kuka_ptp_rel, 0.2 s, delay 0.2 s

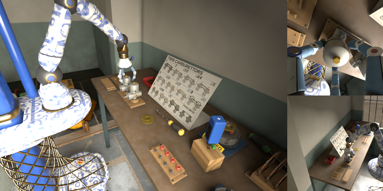R joints -5 20 2 112 -3 44 101, 485 48 960, 6 -1 -100, -3 -100 1, 65, tips 0 -40 146, 35 21 146, -35 21 146. Torso joints 537. Base. Camera 102 -829 1410, 44 73 -52, 86 -50 2

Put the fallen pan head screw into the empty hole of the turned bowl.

PTP_REL {A1 -0.03, A2 -0.19, A3 -0.01, A4 -0.08, A5 0.03, A6 0.26, A7 -0.01}
GRIP(76.7)
